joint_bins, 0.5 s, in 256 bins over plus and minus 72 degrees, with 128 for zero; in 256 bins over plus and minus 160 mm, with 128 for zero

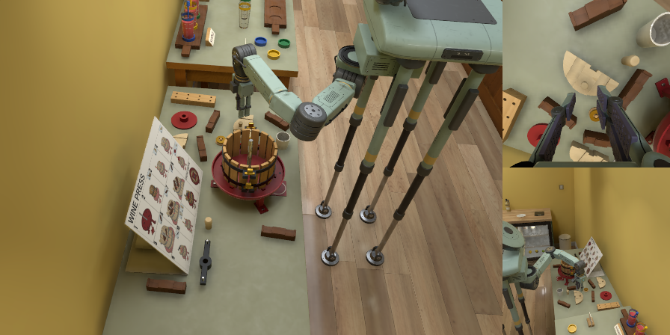R joints -64 98 80 123 78 94 92, 621 14 114, 0 1 -100, -47 88 1, 36. Torso joints 617. Base. Camera 623 1274 1180, -3 -67 -74, -100 -2 6

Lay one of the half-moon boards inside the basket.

129 127 129 128 129 127 129 76 128 128 128 128
